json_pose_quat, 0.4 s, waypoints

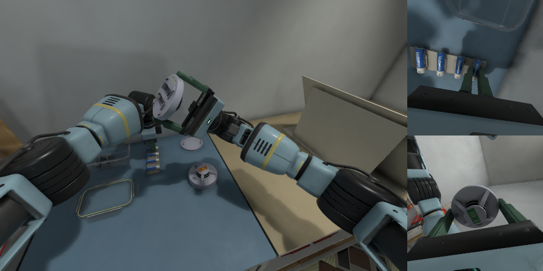R 543 75 318, -32 73 61, 25 -55 79, 99. L 720 210 24, 9 4 -100, 96 28 10, 12. Base. Camera 212 0 472, 79 0 -61, 0 -100 0
{"right": {"position": [0.543, 0.075, 0.318], "rotation": [0.189, 0.089, -0.434, -0.876], "gripper": 0.099}, "left": {"position": [0.720, 0.210, 0.024], "rotation": [0.023, 0.600, 0.798, 0.044], "gripper": 0.012}, "base": [0.000, 0.000, 0.000]}

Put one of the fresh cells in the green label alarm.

{"right": {"gripper": 0.089}, "left": {"position": [0.714, 0.208, 0.075], "rotation": [0.047, 0.629, 0.775, 0.043], "gripper": 0.000}}
